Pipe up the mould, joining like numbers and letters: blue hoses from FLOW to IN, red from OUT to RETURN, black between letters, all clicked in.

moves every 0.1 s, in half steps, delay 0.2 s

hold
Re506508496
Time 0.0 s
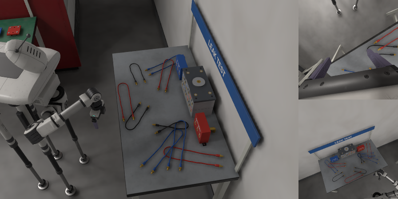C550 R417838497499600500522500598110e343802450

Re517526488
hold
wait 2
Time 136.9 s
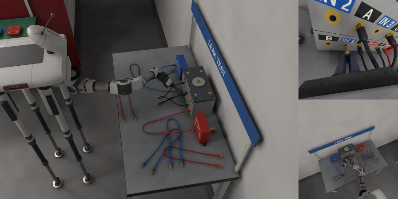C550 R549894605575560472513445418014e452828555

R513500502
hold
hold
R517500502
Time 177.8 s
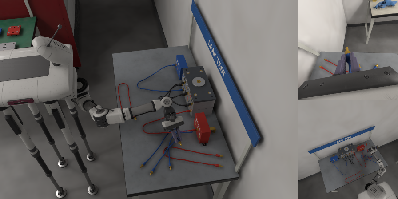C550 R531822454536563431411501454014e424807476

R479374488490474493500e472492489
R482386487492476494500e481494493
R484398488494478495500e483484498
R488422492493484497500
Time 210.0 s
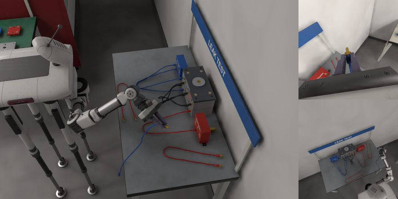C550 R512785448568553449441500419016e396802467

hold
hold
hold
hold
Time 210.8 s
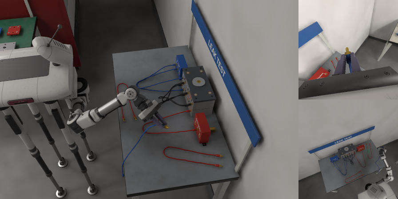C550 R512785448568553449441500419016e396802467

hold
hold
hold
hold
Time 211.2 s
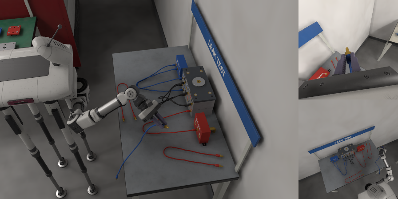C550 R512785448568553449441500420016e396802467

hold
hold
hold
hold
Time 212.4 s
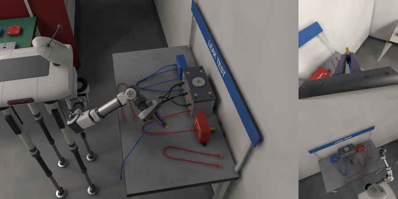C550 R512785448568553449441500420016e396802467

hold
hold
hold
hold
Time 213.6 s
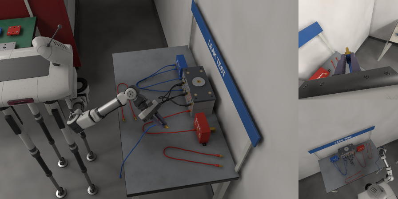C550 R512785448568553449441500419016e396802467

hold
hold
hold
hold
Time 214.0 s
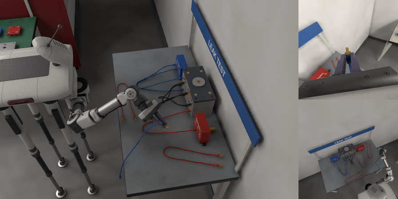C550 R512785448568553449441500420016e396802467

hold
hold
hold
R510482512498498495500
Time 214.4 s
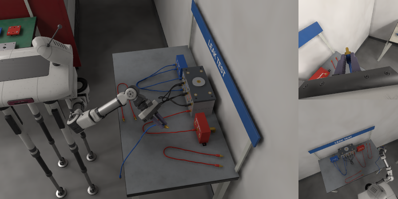C550 R512785448568553449441500419016e396802467

R521462526494494490500
R532440540489490486500e535506506
R538426550487488480500e543508508
R545420555486488478500
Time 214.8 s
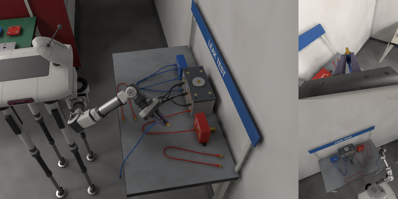C550 R516778453574546450444500417016e399802468

R545414558485488475500e543494516
R543412559485488475500e551502518
R544416557487486476500e548496521
R545416559487486476500
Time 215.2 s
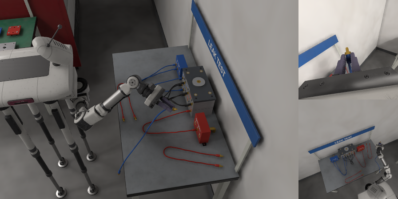C550 R524762464583530453451500413016e409801471

R539416566488486474500
R529426578491482478500e539500521
R519440589494476481500e543514516
R506460598496472485500e530516508
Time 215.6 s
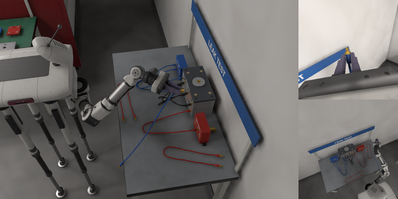C550 R533744478591510461461500408016e418799477

R491476607496470489500
R478492609498468495500
R474502609500466500500
R472506609500466500500
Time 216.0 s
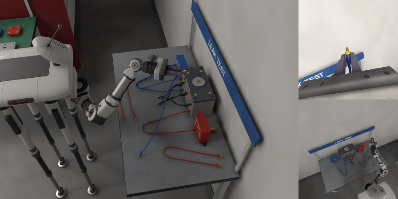C550 R533736500598500481481500402016e422802478

R470508608500468500500
R470508608499468502500
R469506610499468502500
R467508609500470500500
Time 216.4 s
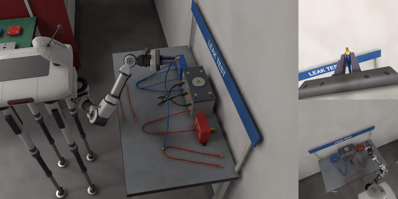C550 R526738524600500505505500400016e425804478

R467512604500474500500
R467516604499480502500
R468520602500486504500
R467524600500490504500
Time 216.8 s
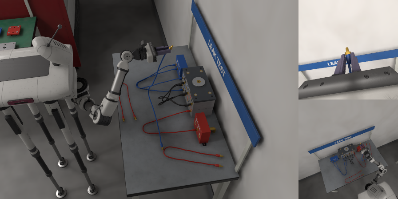C550 R519740547597500526526500403016e429805480

R466528597497494505500
R466530597497496505500
R467532595497498505500e532482540
R469530592499500506500e549496550
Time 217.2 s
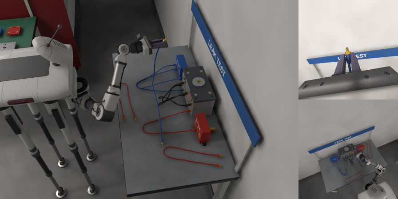C550 R512745569595504532532500405016e432800486

R470530585499500506500e558504559
R476522568e544502548
R483514545499500502500e521494530
R491508522
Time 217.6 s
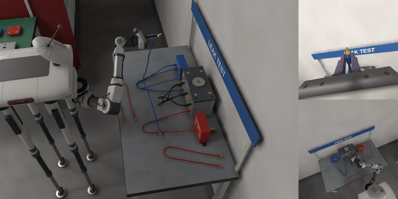C550 R505752588594508532533500405016e442800497

hold
hold
hold
hold
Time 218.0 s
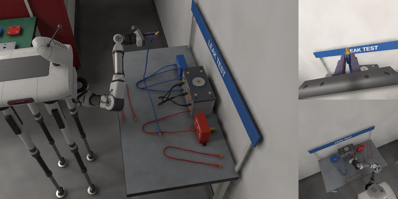C550 R503753592594509532532500405016e443799499

hold
hold
R500498500
hold
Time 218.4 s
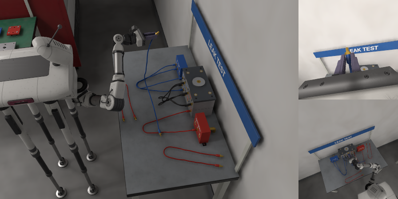C550 R503753592594509532532500405016e443799498

hold
hold
hold
R494502526e525506530
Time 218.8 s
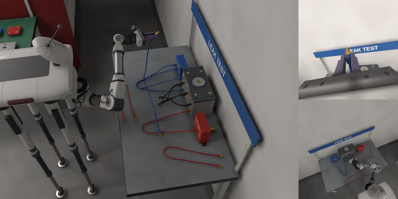C550 R503753592594509532532500405016e443799499

R489506555499500502500e541504558
R488524583497502507500e551502583
R488546599497504512500e543492590
R492574594495504520500
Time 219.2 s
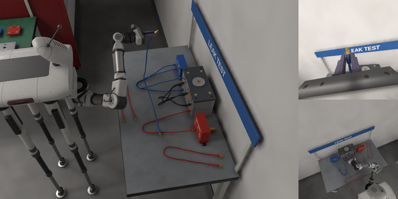C550 R502754600594510532532500405016e451800509

R501598580492504525500
R507614568491504531500
R509620564491506533500
R508620562491506531500
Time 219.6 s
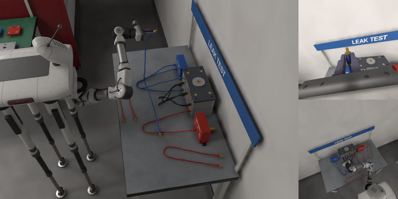C550 R501772619592526528529500404016e456799524

R508620562491506531500
R511620556492506530500e526538561
R512622553493504528500
R518624542495504524500e518538536
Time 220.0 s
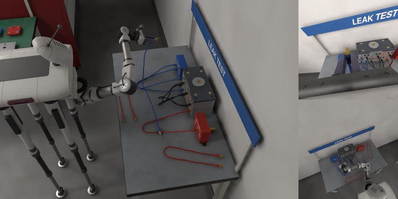C550 R503798632585549521524500403016e462805538

R520624532498504519500e515538523
R525624521497504514500
R531626515498504513500
R533626509497504510500
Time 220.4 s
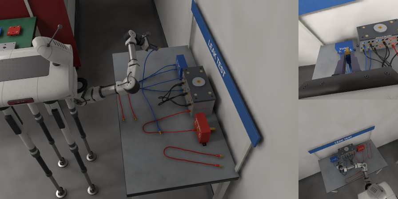C550 R506826641576563516521500402016e466814544

R532626507498504508500
R532624507499504506500
R532622507499504506500
R539614508499504506500
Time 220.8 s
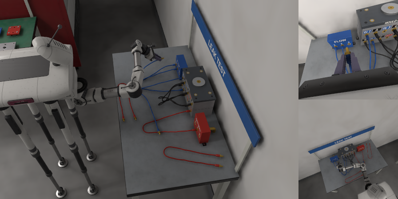C550 R513853643572568513518500402016e468827546

R545602508499502506500
R552584507
R554566508501500503500
R555552506
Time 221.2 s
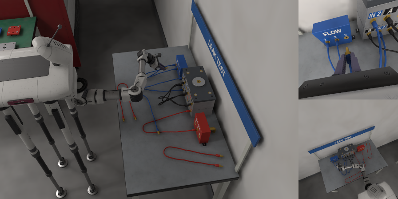C550 R524879645569572511516500401016e469839549

R554542508
R547532507
R538526505
R523514502
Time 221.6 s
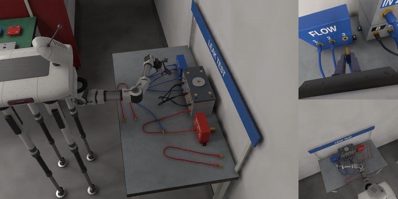C550 R534889647568572511515500401016e469844554

hold
hold
hold
R507498503
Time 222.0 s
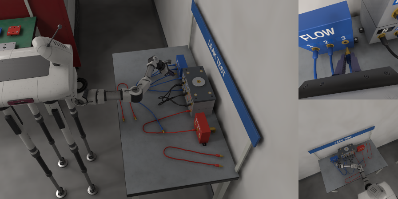C550 R538891647568572511516500401016e469845555

R517496506
R517496506
R513498504
R513500504
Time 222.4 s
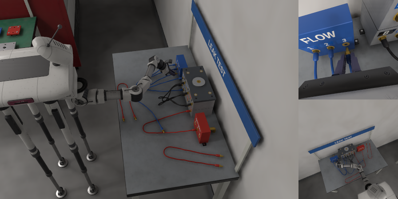C550 R541891648568572511515500401016e469845557

R514500503
R514500503
R513500502
R508498502
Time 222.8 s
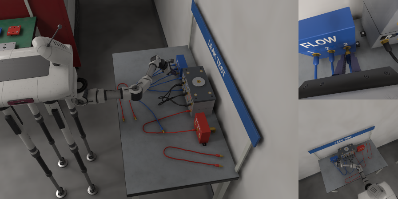C550 R544891649568572511515500401016e468845559

hold
hold
R519498502
R530498503
R531502504
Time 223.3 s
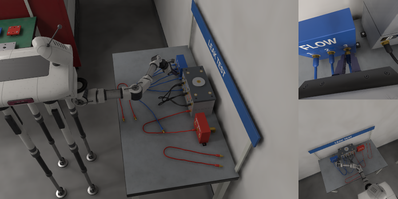C550 R544891649568573511515500401016e468845560

R533502505
R527502504
R525502503
R514502503
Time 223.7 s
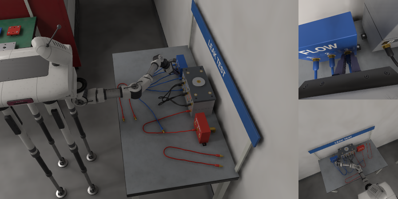C550 R547890649567574510515499401015e468845563

R504502500
R500502500
R497502501
hold
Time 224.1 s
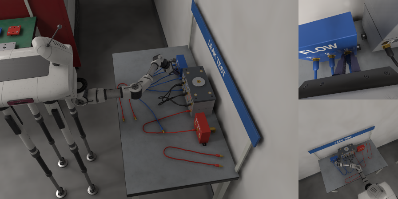C550 R547890649568573511515500401015e468845561

hold
R498502499500502500514
hold
hold
R497500501500500500500
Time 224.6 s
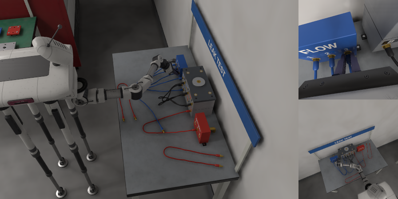C550 R547891649569572511515500401015e468845561

R498496499
R488478497
R474454494
R460426492
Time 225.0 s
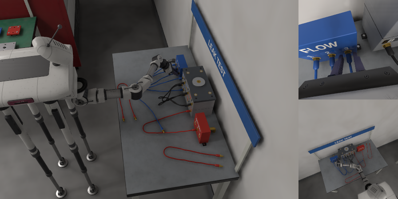C550 R545889649569572511515500401029e468844560

R451412483500504500500
R448418452499514502500
R450436420499524502500
R460462390499534502500
